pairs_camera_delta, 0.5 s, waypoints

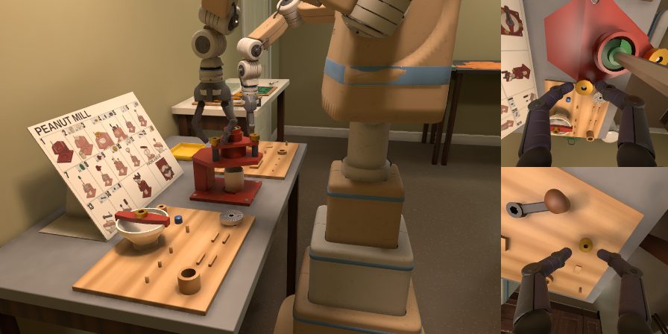R -1 -126 1435, 1 93 37, -12 -36 92, 39, tips 0 -28 146, 0 28 147. L -93 -77 998, 2 93 37, 100 1 -10, 33, tips 0 25 146, 0 -25 147. Base. Camera 478, -2 -93 -37

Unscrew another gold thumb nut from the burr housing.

R: position x=+0 y=+0 z=+0 grip=+1 thumb thumb_x=+0 thumb_y=+0 thumb_z=+0 index index_x=+0 index_y=+1 index_z=+0 | L: position x=+0 y=+0 z=+1 rotation rx=-0.1 ry=-0.6 rz=-0.3 grip=-11 thumb thumb_x=+0 thumb_y=-6 thumb_z=+0 index index_x=+0 index_y=+5 index_z=+0 | base forward=+0 left=+0 turn_left=+0.0
